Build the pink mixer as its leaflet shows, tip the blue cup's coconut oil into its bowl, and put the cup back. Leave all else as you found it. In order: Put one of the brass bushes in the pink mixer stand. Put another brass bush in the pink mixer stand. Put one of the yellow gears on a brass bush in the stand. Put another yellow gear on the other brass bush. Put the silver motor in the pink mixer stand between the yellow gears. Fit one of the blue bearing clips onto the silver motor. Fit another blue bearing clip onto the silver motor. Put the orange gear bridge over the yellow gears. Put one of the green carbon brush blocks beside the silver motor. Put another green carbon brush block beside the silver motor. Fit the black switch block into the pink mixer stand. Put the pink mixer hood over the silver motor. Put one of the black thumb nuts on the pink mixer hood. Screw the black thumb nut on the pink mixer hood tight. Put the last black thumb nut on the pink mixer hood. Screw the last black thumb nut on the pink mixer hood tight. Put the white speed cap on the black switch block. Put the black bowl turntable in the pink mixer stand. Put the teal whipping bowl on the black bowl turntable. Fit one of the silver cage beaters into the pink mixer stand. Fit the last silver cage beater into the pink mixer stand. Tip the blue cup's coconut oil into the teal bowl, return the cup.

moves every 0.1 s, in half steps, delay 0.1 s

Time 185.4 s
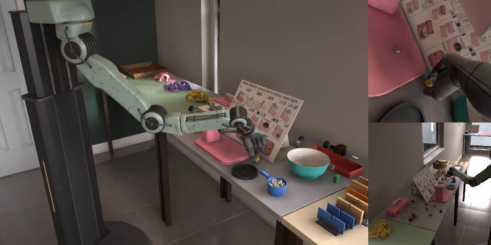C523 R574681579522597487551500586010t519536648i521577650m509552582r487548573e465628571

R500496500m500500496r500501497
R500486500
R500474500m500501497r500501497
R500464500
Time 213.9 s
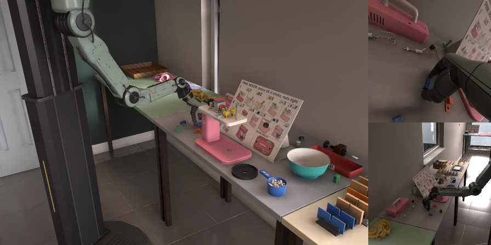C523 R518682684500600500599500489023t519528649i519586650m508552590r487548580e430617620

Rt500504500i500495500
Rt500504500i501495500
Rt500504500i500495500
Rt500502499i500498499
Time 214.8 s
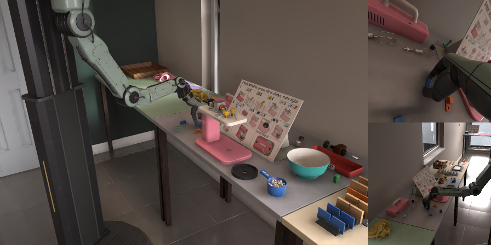C523 R518682685500600500599500489014t519533648i520580650m508552585r487549576e430617620

Rm500500496r500500497
Rm500500496r500500497
hold
Rm500500496r500501497
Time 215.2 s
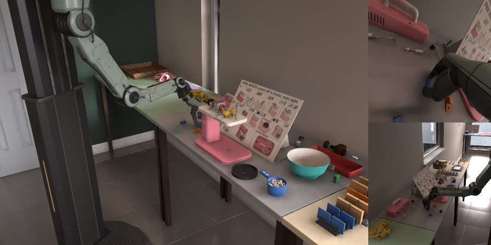C523 R518682685500600500599500489014t519533648i520580650m508552580r487549572e430617620

hold
R501500498m500501497r500501497
hold
Rt502516496m500502499r500501498
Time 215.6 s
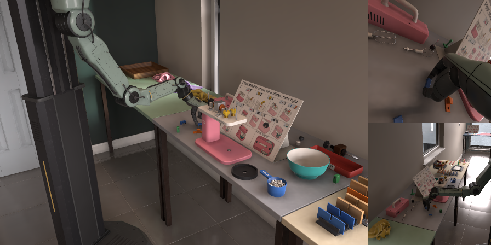C523 R518682684500600500599500489015t519533648i520580650m508553577r487550568e430617620

R500498500
Rm500501499r499502499
hold
R500492500
R500480500
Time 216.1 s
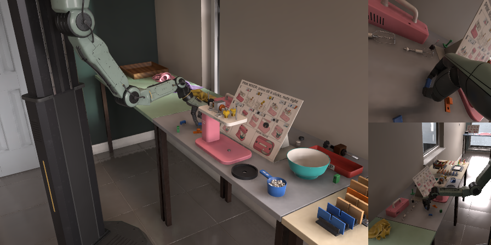C523 R518681684500600500599500489015t519533648i520580650m508554576r486552567e430617619

R500466497
R500452497
R506442489502496501500
R516434477500492503500
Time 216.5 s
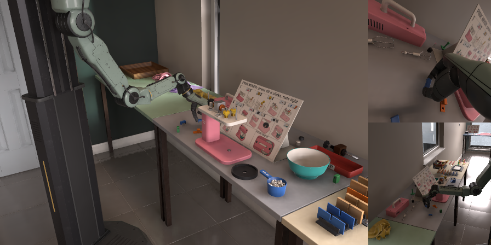C523 R518673684500600500599500490015t519533648i520580650m508554576r486552567e430618618

R528428458499488504500
R538422443499484507500
R543418430499480507500
R545416424501476506500
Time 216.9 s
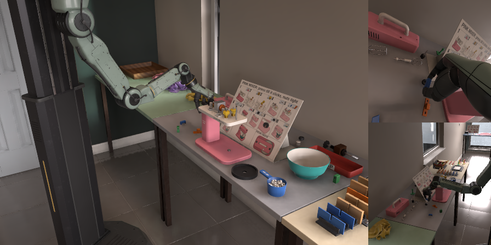C523 R525656674496600500600504500015t519533648i520580650m508554576r486552567e434618613

R545418421502474507500
R545418421502474507500
R545420418501476506500
R540426417499476504500
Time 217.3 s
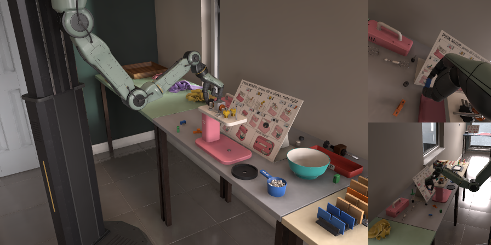C523 R535638656492600501598508520015t519533648i520580650m508554576r486552567e444615607

R529436421499476502500
R516446428500478500500
R497460436501482498500
R478472444502486494500
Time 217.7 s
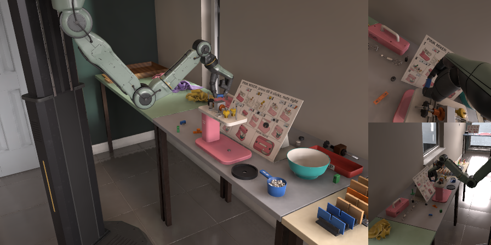C523 R540624639492600499592508537015t519533648i520580650m508554576r486552567e451613599

R463486453502488491500
R456498462501490493500
R461512472499492494500
R474522484501496496500
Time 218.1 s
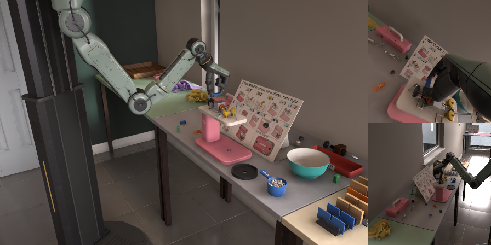C523 R532622629498600500589501546015t519533648i520580650m508554576r486552567e443619593

R487522494
hold
hold
hold
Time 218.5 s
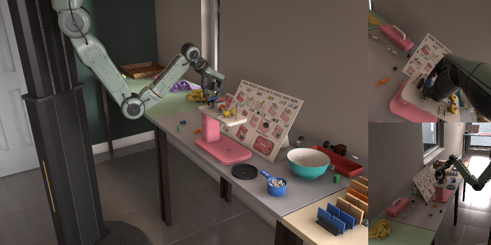C523 R530625628500600501589500546015t519533648i520580650m508554576r486552567e440621592

hold
R500502500498498499500
R500506503496498499500
R499508504496498499500
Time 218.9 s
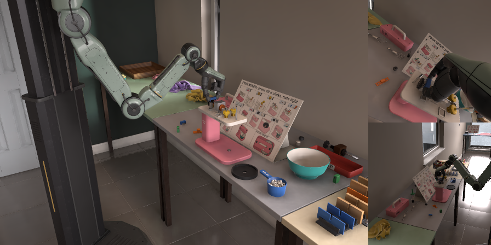C523 R530626628500600499588500547015t519533648i520580650m508554576r486552567e440621593

R499506502
R500506500
R501506498
R500506500
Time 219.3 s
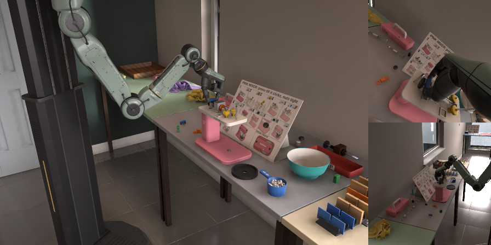C523 R530627628500600498588501548015t519533648i520580650m508554576r486552567e439621593

R500504500
R500504500
R498506499
hold
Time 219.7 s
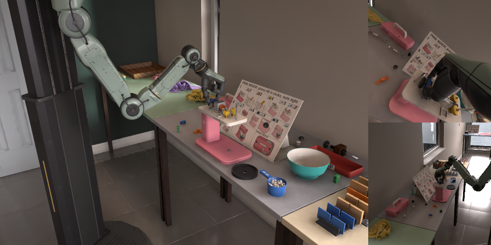C523 R530628628500600498588501548015t519533648i520580650m508554576r486552567e438621592

R500502500
hold
hold
Rt503519495i503482495
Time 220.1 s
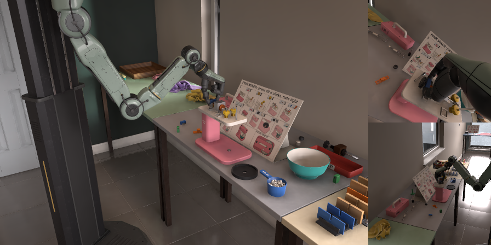C523 R530629628500600498588500548015t520533648i520580650m508554576r486552567e438621592

Rt504530490i505472490m500500501r500500501
R500502500t504532489i505469489
R500504500t504533488i505468488
R500506500
R500508500m500500499r500500499
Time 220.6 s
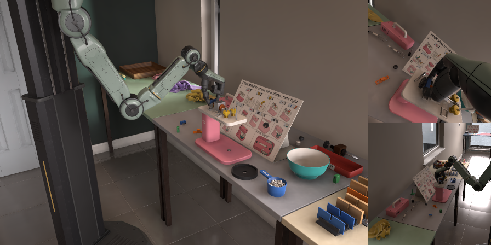C523 R530629628501600498588500548014t520534648i520579649m508554576r486552568e438621592

R500512500
R500514500
R500516500
R500518500
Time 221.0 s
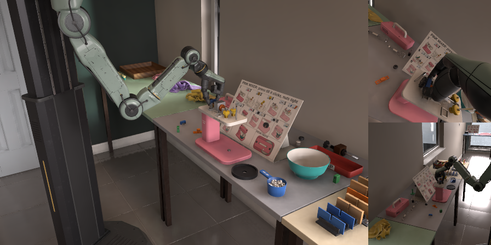C523 R530629628501600498588500548014t520534648i520580649m508554575r486552567e438622592

R500520500
R500522500
R500524500
R500526500
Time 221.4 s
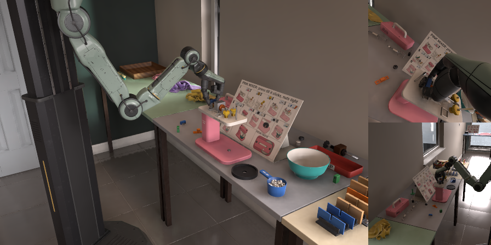C523 R530629628502600499588499548014t520534648i520580649m508554575r486552567e437622592

R500528500
R502528501
hold
R504502501500500500500
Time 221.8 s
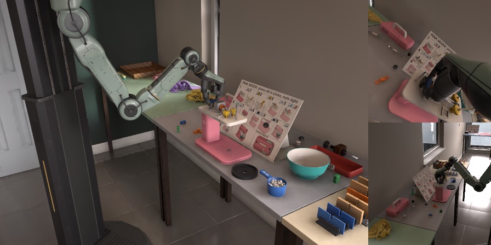C523 R530629628502600499588499548014t520534648i520579649m508554575r486552567e437622592

R503502500499500502500
hold
hold
hold
